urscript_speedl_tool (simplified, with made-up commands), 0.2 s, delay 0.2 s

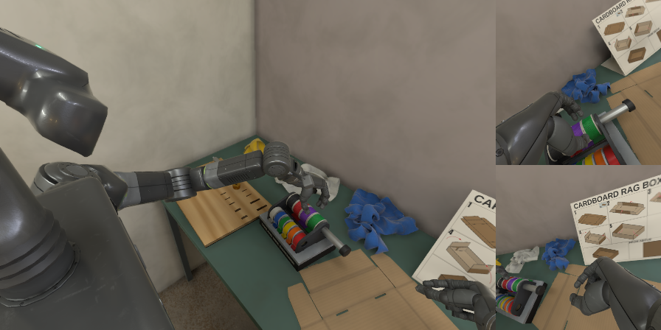R 357 533 275, -52 62 59, 84 26 47, 3, tips 15 33 124, 16 60 125, 6 44 74, -10 40 66, -21 39 60. L 183 569 543, 11 98 -14, -88 3 -47, 33, tips 15 -22 124, 24 -71 126, 6 -71 125, -10 -40 66, -21 -39 59. Base. Camera 741, -2 60 80, 100 3 0

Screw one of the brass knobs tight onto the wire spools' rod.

right: speedl(in_tool([-0.003, 0.003, -0.001, 0.00, 0.00, 0.00]), a=5)
right: rq_move(246)
right: set_thumb([0.000, 0.000, 0.000])
right: set_index([0.000, 0.000, 0.000])
right: set_middle([0.000, 0.000, 0.000])
right: set_ring([0.000, 0.000, 0.000])
right: set_little([0.000, 0.000, 0.000])
left: speedl(in_tool([0.000, 0.000, 0.000, 0.00, 0.00, 0.00]), a=5)
left: rq_move(167)
left: set_thumb([0.000, 0.000, 0.000])
left: set_index([0.000, 0.000, 0.000])
left: set_middle([0.000, 0.000, 0.000])
left: set_ring([0.000, 0.000, 0.000])
left: set_little([0.000, 0.000, 0.000])
set_base([0.000, 0.000, 0.00])
